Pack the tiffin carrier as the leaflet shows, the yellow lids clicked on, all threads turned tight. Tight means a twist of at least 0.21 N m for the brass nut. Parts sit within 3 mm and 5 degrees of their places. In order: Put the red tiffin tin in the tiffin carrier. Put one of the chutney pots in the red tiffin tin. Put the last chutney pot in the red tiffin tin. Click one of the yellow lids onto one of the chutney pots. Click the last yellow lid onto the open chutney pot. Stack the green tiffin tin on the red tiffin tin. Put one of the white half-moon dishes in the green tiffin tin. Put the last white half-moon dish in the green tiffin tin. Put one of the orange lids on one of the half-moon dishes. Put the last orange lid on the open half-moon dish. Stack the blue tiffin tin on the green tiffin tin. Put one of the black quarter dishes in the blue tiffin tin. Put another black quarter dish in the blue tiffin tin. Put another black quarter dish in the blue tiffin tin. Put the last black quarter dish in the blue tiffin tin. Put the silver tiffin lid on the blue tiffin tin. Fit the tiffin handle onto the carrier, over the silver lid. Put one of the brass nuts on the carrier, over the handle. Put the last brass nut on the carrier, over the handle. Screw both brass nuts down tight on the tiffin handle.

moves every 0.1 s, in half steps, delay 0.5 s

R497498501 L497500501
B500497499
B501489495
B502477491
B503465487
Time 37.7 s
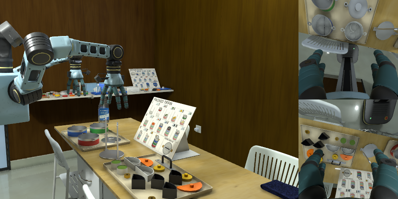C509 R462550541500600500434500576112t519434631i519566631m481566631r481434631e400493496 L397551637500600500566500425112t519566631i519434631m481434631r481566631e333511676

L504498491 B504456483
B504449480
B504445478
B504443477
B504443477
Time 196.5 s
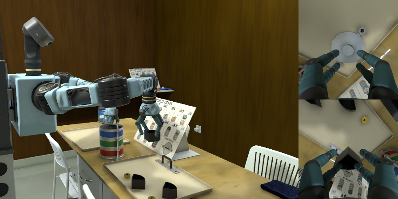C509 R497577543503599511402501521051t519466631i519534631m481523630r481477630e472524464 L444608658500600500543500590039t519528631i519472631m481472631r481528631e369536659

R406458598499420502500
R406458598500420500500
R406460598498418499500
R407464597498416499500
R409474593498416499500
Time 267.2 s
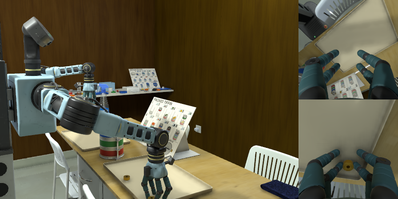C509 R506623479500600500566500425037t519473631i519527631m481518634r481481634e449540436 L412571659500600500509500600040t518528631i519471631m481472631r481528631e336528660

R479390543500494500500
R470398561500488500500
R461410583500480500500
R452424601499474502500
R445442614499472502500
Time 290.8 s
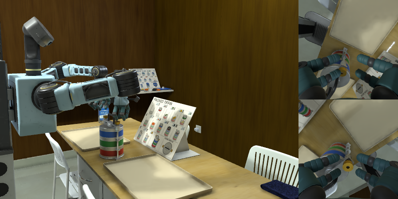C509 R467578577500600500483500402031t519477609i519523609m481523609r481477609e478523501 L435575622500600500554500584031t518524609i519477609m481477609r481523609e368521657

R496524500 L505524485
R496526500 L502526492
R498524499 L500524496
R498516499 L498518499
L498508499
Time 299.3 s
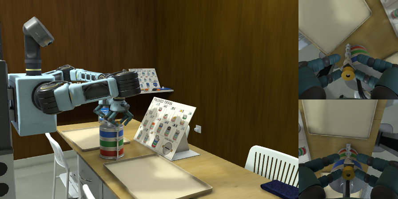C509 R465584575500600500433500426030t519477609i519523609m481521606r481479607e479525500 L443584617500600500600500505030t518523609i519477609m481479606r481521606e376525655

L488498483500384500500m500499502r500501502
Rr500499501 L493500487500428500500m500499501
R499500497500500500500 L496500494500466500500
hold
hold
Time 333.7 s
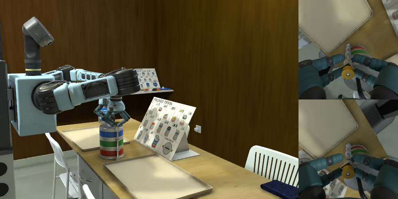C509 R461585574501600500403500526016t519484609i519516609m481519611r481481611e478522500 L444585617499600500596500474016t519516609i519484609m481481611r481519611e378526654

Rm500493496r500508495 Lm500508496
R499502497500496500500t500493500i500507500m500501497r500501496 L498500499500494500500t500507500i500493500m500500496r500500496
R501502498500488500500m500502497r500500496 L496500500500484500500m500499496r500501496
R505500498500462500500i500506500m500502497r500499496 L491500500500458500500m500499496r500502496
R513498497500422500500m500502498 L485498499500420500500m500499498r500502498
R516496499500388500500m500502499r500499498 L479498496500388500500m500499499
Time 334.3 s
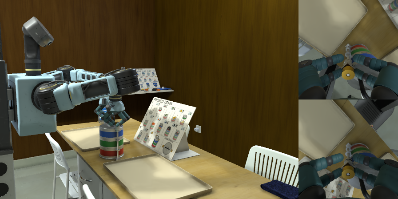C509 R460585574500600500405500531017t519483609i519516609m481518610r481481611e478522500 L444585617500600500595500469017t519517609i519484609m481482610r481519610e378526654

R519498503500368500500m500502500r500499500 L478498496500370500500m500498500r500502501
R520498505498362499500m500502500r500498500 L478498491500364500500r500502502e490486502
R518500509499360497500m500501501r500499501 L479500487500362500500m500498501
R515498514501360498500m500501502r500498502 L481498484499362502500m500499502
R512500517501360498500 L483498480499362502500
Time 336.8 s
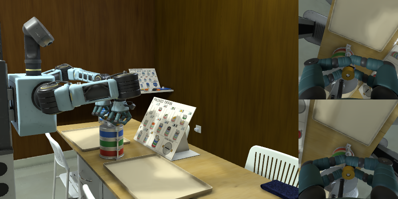C509 R465585575500600500427501432000t519490605i519504600m481518608r481482608e479525500 L440585615500600499574501567000t519509605i519497600m481482609r481518608e375524656

Rm500495498r500506498 L508502497500554500500m500506498r500495498
R496502498500520500500m500494498 Lm500506497
Rm500494497r500507497 Lm500507497r500494497
R499502497r500507496
Rm500493497r500508496 Lm500507496r500493496
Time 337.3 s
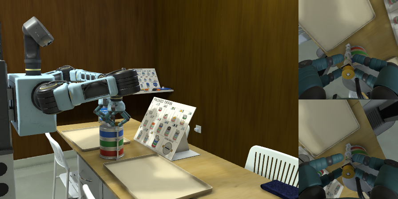C509 R461585574500600500404500526016t519484609i519516609m481519611r481481611e478522500 L444585617500600499596500474016t519516609i519484609m481481611r481519611e378527655

R499502497500494500500t500493500i500508500m500501497r500500496 L498500499501496498500t500507500i500493500m500500497r500501497
R501502498500488500500m500502496r500499496 L497500501501488498500m500499496r500502497e498492499
R505500498500462500500i500506500m500503497r500499496 L493500501502462501500m500498497r500502497
R513498497500422500500m500502498r500499498 L485498499502422501500r500502498
R516496499500388500500m500502499r500498499 L479498498500388500500m500499499r500502500
R519498503500368500500m500502501r500498500 L476498495500368500500m500498499r500502501
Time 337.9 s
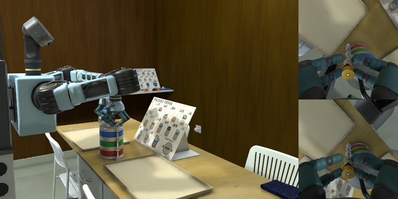C509 R460585574500600500405500531019t519482609i519517609m481519610r481481610e478522500 L444585616500600499595500469019t519518609i519482609m481481610r481519610e378527655

R520498505498362499500r500498502e502510505 L478500491500362500500
R520498510499360497500m500501502e501506507 L479498487500360500500m500499501r500501501
R515498514501360498500 L481498484500360500500m500499502r500501501
R512500517501360498500 L485498481500360500500e499484497
R506500514500384500500 L488500483500384500500
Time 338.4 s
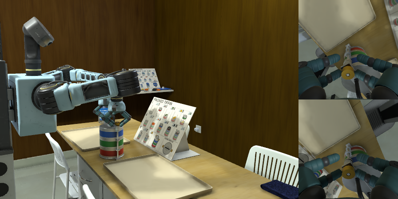C509 R463585574500600500401500486031t519477609i519523609m481522607r481479607e479524499 L442585617500600500599500514030t519523609i519477609m481478607r481522608e376525655

R503500508500426500500 L493500487500426500500
hold
R500498500501490498500
hold
hold
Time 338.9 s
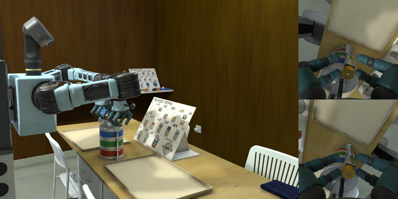C509 R466585577500600500458500409031t519477609i519523609m481523609r481477609e479526501 L438585614500600500543500590030t519523609i519477609m481477609r481523609e375523655

R498500499500504500500t500505500i500495500m500495500r500505500 Lt500495500i500505500m500505500r500495500
R499500497500506500500 L497498501500504500500
R499500497500506500500t500505500i500495500m500495500r500505500 L497498501500506500500t500495500i500505500m500505500r500495500
R497498496500514500500t500502498i500497498m500497498r500503498 L499498502500514500500t500500499i500501500m500501500r500499500
R496498491500550500500t500507495i500489492m500488492r500512492 L502500505500550500500t500496497i500507495m500508495r500492495
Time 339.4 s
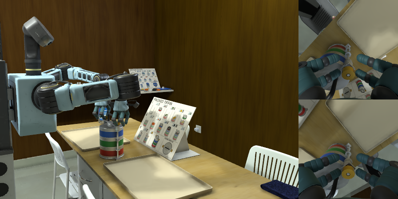C509 R467585577500600500479500402031t519477609i519523609m481523609r481477609e479526502 L438585613500600500521500598030t519523609i519477609m481477609r481523609e375522655

R492500485500592500500t500512490i500482484m500480483r500520483 L505500512500592500500t500490493i500515489m500516488r500484488
R487500482502624501500t500513489i500481483m500477479r500522479 L511500514500622500500t500486488i500521481m500522480r500477479
R482498482502636501500t500507493i500491494m500480483r500519483e498486490 L515498514500636500500t500489491i500515487m500522481
R479498485502640501500t500493504i500512509m500498501r500501501 L519498512500642500500t500506504i500489509m500502501r500498501
R477498488500642500500i500514510r500501502 L521498508500644500500i500486510e513506496
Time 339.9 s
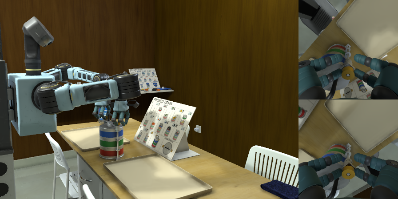C509 R467585577500600500473500404019t519482608i519517608m481519609r481481609e479526501 L438585613500600500526500596020t519518609i519482609m481480609r481520610e375523655

R474498494500642500500m500497501r500502502 L521498502501644498500m500503501r500498501e517502493
R477500497499636502500m500496500r500504500 L521500499501636498500r500496500
R482502500499598502500m500495499 L514500498500598500500m500505499
Rr500505499 L507500499500554500500r500495499
R496502498500520500500m500495498r500506498 Lm500506499r500495498
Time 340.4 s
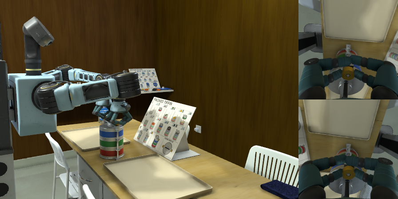C509 R463585574500600501405501468008t519486607i519510605m481519609r481481610e478524499 L441585617500600499595500532007t519514608i519490605m481481610r481519610e376526655

Rm500495498 Lm500506498r500494497
Rm500494498r500507497 Lm500507498
Lm500507497r500493496
R499500497500496500500t500493500i500507500m500501498r500500497 L498502499501494498500t500507500i500493500m500499497r500501496
R501500498500488500500m500502497r500499496 L496502498500484500500m500498497
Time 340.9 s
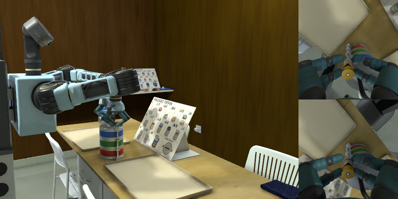C509 R460585574500600500405500530016t519484609i519516609m481518610r481481611e478522500 L444585617500600499595500470016t519516609i519484609m481481611r481519611e378526654

R505500498500460500500m500503497r500498496 L491500500500456500500m500497497r500502496
R513500497500422500500m500503498 L485498499500420500500i500497500r500502498
R516498499500388500500r500498499 L479498498502388501500m500498499r500502500
R519498503498368499500m500502501r500498501 L478498496502370501500m500498501r500502502
R520498505498362499500r500498502e502510505 L478500491500364500500e490488502
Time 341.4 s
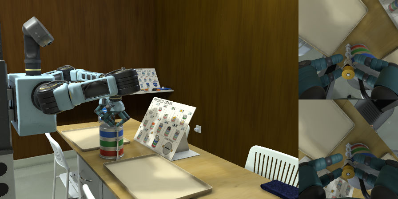C509 R460585574500600500404500529026t519479609i519521609m481520609r481480609e478522500 L444585617500600500596500471026t519521609i519480609m481480609r481520609e378526655

R520498510498360499500e501508507 L479500487500362500500
R515498514500360500500e500508513 L481498484500362500500
R512500517501360498500e500508513 L485498481500362500500
R508500515501384498500e500508513 L488498483500384500500
R504500509501426498500 L493498487500426500500
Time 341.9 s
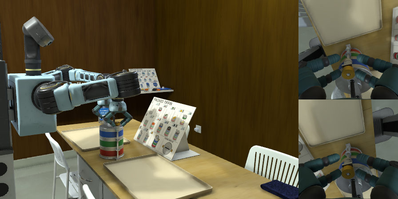C509 R464585574500600500414500449030t519477609i519523609m481523609r481477608e479525499 L440585616500600500585500552030t519523609i519477609m481477609r481523609e375525655

hold
hold
hold
hold
R499498497500502500500t500505500i500495500m500495500r500505500 L498500499500502500500t500495500i500505500m500505500r500495500
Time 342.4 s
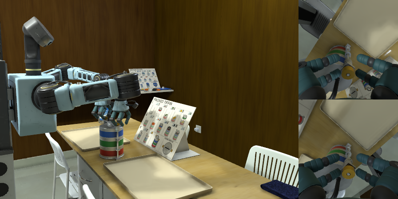C509 R467585577500600500477500403030t519477609i519523609m481523609r481477609e479526502 L438585613500600500523500597030t519523609i519477609m481477609r481523609e375522655

R497498496500504500500
R497498496500506500500t500505500i500495500m500495500r500505500 L500500500500504500500t500495500i500505500m500505500r500495500
R497500496500514500500t500500499i500499500m500499500r500501500 L499500502500512500500t500500499i500501500m500501500r500499500
R496500491500550500500t500504497i500493495m500493495r500508495 L502500505500550500500t500496497i500507496m500508495r500492495
R491500487500592500500t500510492i500485488m500484487r500517487 L505500512500592500500t500490492i500515489m500517488r500484488
R487500482502624501500t500515488i500479480m500477479r500523478 L510500516500624500500t500485488i500521481m500523479r500477479
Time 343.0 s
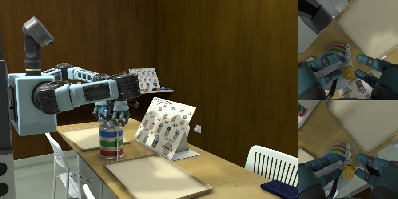C509 R467585577500600500479500402024t519480609i519520609m481520609r481480609e479526502 L438585613500600500521500598024t519520609i519480609m481480609r481520609e375522655

R482498482502638501500i500484486m500477479r500523479 L514498516500638500500i500516485r500477479
R479498485502642501500t500494504i500510509m500498502r500501502 L519498512500644500500t500506504i500490509m500501501r500498501
R477498488500644500500e496482498 L521498508500644500500m500502501e516506495
R474498494499644502500t500493504r500502501 L521498502501644498500t500507504r500498501e517502493
R477500497499636502500i500507504m500496501r500504500 L521500499501636498500i500493504m500504500
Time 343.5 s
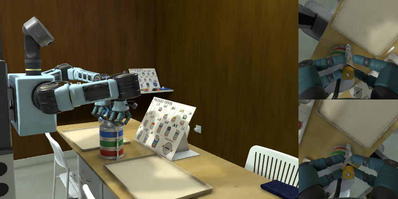C509 R466585575500600500433500426000t519491605i519503599m481518607r481483608e479525500 L439585615500600500567501575000t519509605i519497599m481482608r481518608e374524656

R482502500499598502500m500496499r500505499 L514500498501600498500m500505499r500496499
R491502500500554500500m500495499 Lr500495499
Rm500495498r500506498 L503500499m500505498r500494498
Lm500506498
Rm500494497r500507497 Lr500493497
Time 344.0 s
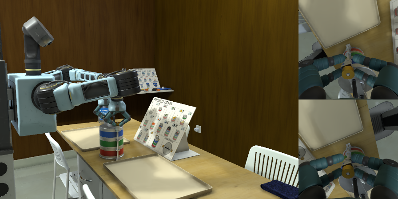C509 R461585574500600500401500516016t519484609i519515609m481519611r481481611e478522499 L443585617500600500599500484015t519516609i519485609m481481610r481519610e377526655

L498500499500500500500
Rr500508496 Lm500507497r500493496
Rm500493496 Lr500492496
R499502497500494500500t500493500i500507500m500501496r500500496 L498502499500494500500t500507500i500493500m500500497r500500496
R501500498500488500500m500502496 L496502500500486500500m500499497r500501496
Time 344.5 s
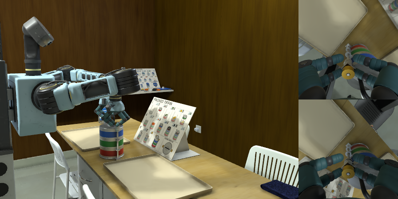C509 R460585574500600500405500532016t519484609i519516609m481518611r481481611e478522500 L444585617500600500595500469016t519516609i519484609m481481611r481519611e378526654

R505500498500460500500m500502497r500499497 L491500500500458500500m500498497r500501496
R513498497500422500500m500502498r500499498 L485498499500420500500m500498498r500501498
R516498499500388500500r500498499 L479498498500388500500r500502499
R519498503500370500500m500502500r500498500 L478498496502370501500m500498500
R520498505498362499500r500498501 L478498491502364501500m500498501r500502500e490488502
R518498509499360497500m500501502r500498502 L479498487500362500500r500501501e494484499
R513500513501360498500 L481500484500362500500r500501502
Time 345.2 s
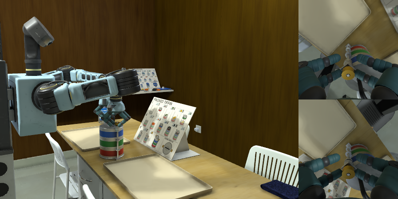C509 R462585574500600500400500504030t519477609i519523609m481521607r481480607e478523499 L443585617500600500600500497030t519523609i519477609m481479608r481521607e377526655

R513500515501360498500 L485498481500362500500m500499501
R508500515500384500500 L488500483500386500500
R504498509500426500500e498500513 L495498488500426500500
hold
hold
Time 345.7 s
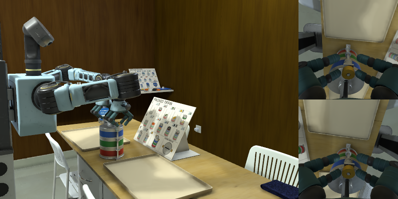C509 R465585575500600500433500426030t519477609i519523609m481523608r481477609e479526500 L439585615500600500567500575030t519523609i519477609m481477608r481523608e375524656

hold
hold
Rt500505500i500495500m500495500r500505500 Lt500495500i500505500m500505500r500495500
L498500499500502500500
R498500499501504498500t500505500i500495500m500495500r500505500 L498500499500504500500t500495500i500505500m500505500r500495500
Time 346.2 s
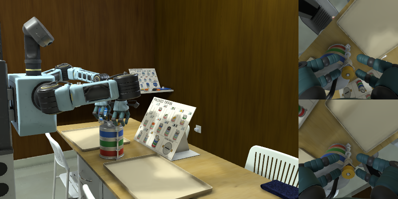C509 R467585577500600500479500402030t519477609i519523609m481523609r481477609e479526502 L438585613500600500520500598030t519523609i519477609m481476609r481523609e375523655

R497500496501512498500t500501499i500497499m500498499r500503499 L497500501500512500500t500500499i500501500m500501500r500499500
R496500491500550500500t500507495i500489492m500488492r500512492 L501500507500550500500t500496497i500507495m500508495r500492495
R492500485500592500500t500512490i500481484m500480484r500520483 L505500512500592500500t500490492i500515488m500517487r500484487
R487500482500624500500t500513489i500481482m500478480r500523479 L511498514500624500500t500485488i500521480m500523479r500477479e504508500
R482498482500638500500t500507493i500491493m500480483r500520483 L515498514500638500500i500516486e507506499
R479498485502644501500t500493504i500513510m500498501r500502501 L519498512500642500500t500506504i500489509m500502502r500499502e510508498
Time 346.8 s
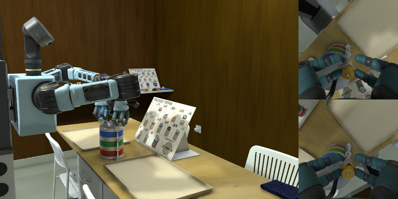C509 R467585577500600500477500403020t519482609i519518609m481519609r481480609e479526502 L438585613500600500523500597020t519518609i519482609m481480609r481519609e375523655

R477498488502644501500m500498502r500502502 L521498508501644498500i500486510r500499502e513508496
R474498494502644501500 L521498504501646498500t500507504m500503501e516510495
R477500497499636502500r500504500 L521500499500638500500r500497500e520506492
R482502500499598502500m500496499 L514500498500600500500m500505498r500496499e517504493
R489502499499554502500m500495499r500506498 L508502497r500495499e508504497
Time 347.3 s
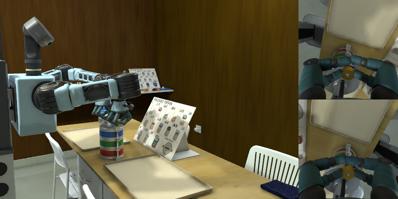C509 R465585575501600500420500440000t519491605i519503599m481518608r481482608e479524499 L440585616499600500580501560000t519509605i519498599m481482608r481517608e375525655

Lm500506498r500494498
R498502499500506500500m500495498r500507497
Rm500494497
Rr500508496 L498500499m500507497r500493497
hold
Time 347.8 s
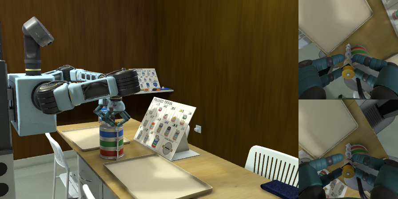C509 R460585574500600500404500528016t519484609i519516609m481518611r481481611e478522500 L444585617500600500596500471016t519516609i519484609m481481610r481519611e378526654

R501502498500494500500t500493500i500507500m500502497r500501496 L498500499500496500500t500507500i500493500m500500497r500501497
R501500498500486500500r500500496 L497500501500488500500m500499497
R505500498500458500500i500506500m500503497r500499496 L493500501500460500500m500498497r500502497
R513498497500418500500m500502498r500499497 L485498499501422498500i500497500m500498498r500502498
R516498499500384500500m500502499r500498498 L479498498503388499500r500502499
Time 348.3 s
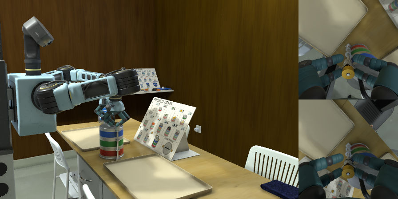C509 R460585574500600500405500531017t519483609i519516609m481518611r481481611e478522500 L444585617500600500595500469017t519517609i519484609m481481610r481519611e378526654

R520498501498366499500m500502501 L476498495502370501500m500498500r500502501
R519498507499360497500r500498500e501508507 L478500491500362500500m500498501
R519498512499356497500r500499501e500504509 L479500487500360500500r500501501
R514500516501356498500r500499502 L481500484500360500500m500499501e496486498
R512500517500356500500m500500501r500499502 L485498481500360500500e499484497
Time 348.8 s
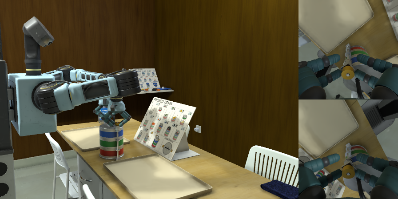C509 R462585574500600500400500494030t519477609i519523609m481522607r481479607e478524499 L443585617500600500600500505030t519523609i519477609m481479608r481521608e376526655

R508498515500380500500 L488498483500384500500e502486496
R504498509500424500500r500500501 L492498489500426500500
hold
L497500496
hold
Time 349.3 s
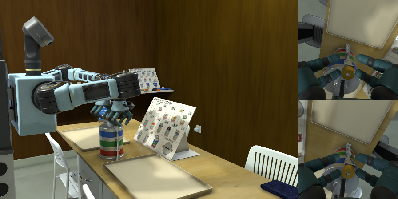C509 R466585577500600500462500408030t519477609i519523609m481523609r481477608e479525501 L438585614500600500542500591030t519523609i519477609m481477609r481523609e375524655

hold
R497500496501508498500t500505500i500495500m500495500r500505500 Lt500495500i500505500m500505500r500495500
R497500496501516498500
R497500496500518500500t500505500i500495500m500495500r500505500 L498498499500504500500t500495500i500505500
R498498495500520500500t500501499i500497498m500497498r500502498 L498498499500508500500t500500499i500501500m500500501r500500501
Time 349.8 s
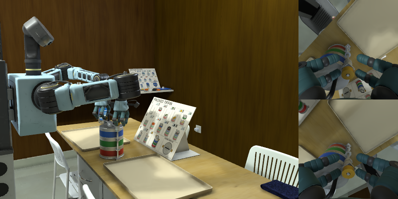C509 R467585578500600500484500401030t519477609i519523609m481523609r481477609e479526502 L438585613500600500521500598030t519523609i519477609m481477609r481523609e375522655

R496500491500550500500t500506495i500489492m500488491r500512492 L501498503500524500500t500496497i500507496m500508496r500492496
R492500485500586500500t500512490i500481484m500480483r500520484 L502500505500542500500t500490492i500516488m500517487r500483487
R488498483500614500500t500514488i500480482m500477478r500523479 L503500508500556500500t500485488i500522480m500524478r500476478
R484498483500626500500t500509492i500490492m500479482r500521482 L503498508500564500500i500516485m500523478r500477478
R480498486502630501500t500493504i500513510m500498502r500502502 L505498507500564500500t500506504i500489509m500502501r500499501
R479498487502632501500 L505498507500566500500
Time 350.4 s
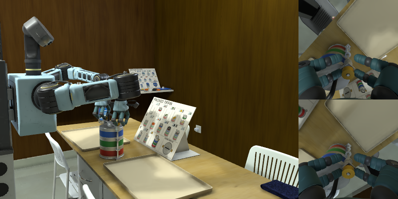C509 R466585577500600500470500405017t519483607i519516607m481519609r481481608e479526501 L438585613500600500526500597019t519518608i519482608m481481609r481519609e375523655

R477498493502632501500e496486503 L506498505500564500500m500503501r500498501
R478502496499626502500m500496500r500504500e496484503 L506500505500562500500
R485502499499590502500m500496499r500505499 L504500504500544500500m500505499r500496499
R492502498499550502500r500506498 Lr500495499
R496500498m500495497 L500500500m500505498
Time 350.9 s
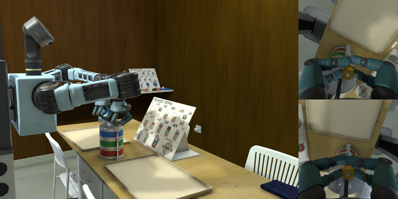C509 R464585574501600501408501461008t519486607i519510605m481519610r481481610e479524499 L439585615500600500564500577007t519514608i519490605m481481610r481519609e375524656

Rr500507497 Lm500506498r500494498
Rm500494497
Rm500494497r500508496 Lm500507497r500493497
R498500499500498500500t500493500i500508500m500501497r500500496 L498500499500498500500t500507500i500493500m500499497r500501497
R499500497500492500500m500502497r500499496 L498500499500494500500m500498497r500502497
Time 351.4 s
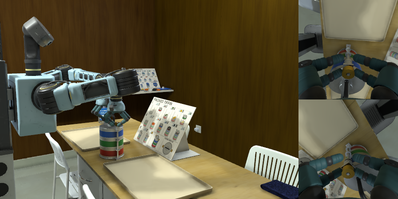C509 R461585574500600500402500519016t519484609i519516609m481519611r481481611e478522499 L440585616500600500583500556016t519517609i519484609m481481611r481519611e375525656

R501500498501488498500i500506500m500503497r500498496 L496500498500492500500i500494500m500498497r500503497
R501498498501486498500 L496500498501488498500m500498498
R504498500500464500500m500502499r500498498 L494498495501464498500r500502500
R511498501500422500500m500502501r500498501 L490498488500420500500m500498501r500502501e498490499
R517500502500386500500r500498502 L487498482500382500500e502486496
R520500505500364500500 L487500476500360500500e505482494
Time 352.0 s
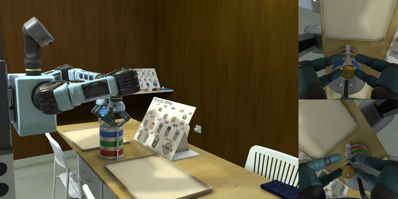C509 R461585574500600500401500517028t519478609i519522609m481520609r481480609e478522499 L440585616500600500582501557027t519522609i519479609m481479609r481520609e375525656

R520500510499356497500 L490500479500378500500
R516498513499352497500 L496500487500420500500
R513498518501352498500 L496500494
R508498520500352500500
R504498518500378500500
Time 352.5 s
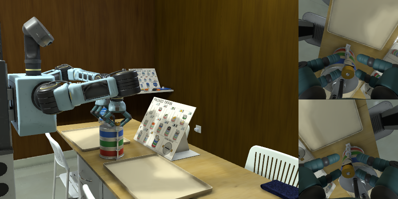C509 R464585574500600500408500462031t519477609i519523609m481523609r481477608e479524499 L438585614500600500538500593030t519523609i519477609m481477609r481523609e375523655

R501500512501422498500 L498498499
R500500504501464498500
hold
hold
hold
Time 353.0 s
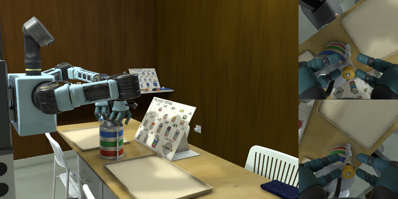C509 R466585577500600500477500403031t519477609i519523609m481523609r481477609e479527502 L438585612500600500503500600030t519523609i519477609m481477609r481523609e375522655

R499498497t500505500i500495500m500495500r500505500 L499500497500498500500t500495500i500505500m500505500r500495500
L499500497500494500500
Rt500505500i500495500 Lt500495500i500505500m500505500
Rt500505500i500495500m500501500r500500501 Lt500495500i500505500m500499500r500500501
Rt500501499i500497498m500497498r500503498 Lt500499500i500501500m500501500r500499500
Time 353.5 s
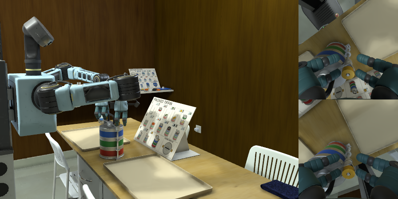C509 R467585579500600500501500400030t519477609i519523609m481523609r481477609e479527503 L438585612500600500504500600030t519523609i519477609m481477609r481523609e375522655

Rt500507495i500489492m500487492r500513492 Lt500496496i500507495m500509495r500491495
Rt500512489i500481483m500478482r500522482 Lt500490491i500516487m500519486r500481486
Rt500515485i500478477m500474473r500526473 Lt500485485i500522477m500526475r500475475
Rt500511489i500486488m500475475r500525475 Lt500487488i500518482m500526473r500475473
Rt500494504i500512510m500496501r500504501 Lt500493493i500507496m500524478r500477478
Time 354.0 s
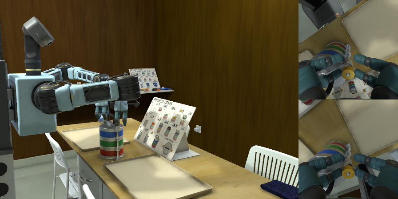C509 R467585578500600500501500400017t519484609i519516609m481520609r481480609e479527503 L438585612500600500501500600017t519516609i519483609m481480609r481520609e375522655

Lt500506504i500488510m500504501r500497501
Rm500495501r500505501 Lm500505501r500496501
Rt500498502m500493499r500507499 Lt500506504m500506501r500495501
Rm500492499r500508498 L498500499t500502502m500508499r500493499
Rm500491498r500509497 Lm500508498r500492498
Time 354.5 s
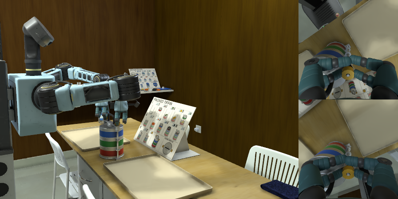C509 R467585578500600500501500400000t519491605i519503600m481518608r481482609e479527503 L438585612500600500501500600000t519508605i519498599m481482608r481517608e375522655

Rm500491497 Li500499501m500509497r500491497
Rm500490496r500510496 Lm500510496r500490496
Rm500490495r500511495 Lm500510495
Rm500489494r500512494 Lm500511494r500489495
Rr500513493 Lr500488494
R498504499500502500500m500488493 L498502499500502500500m500512493r500487493
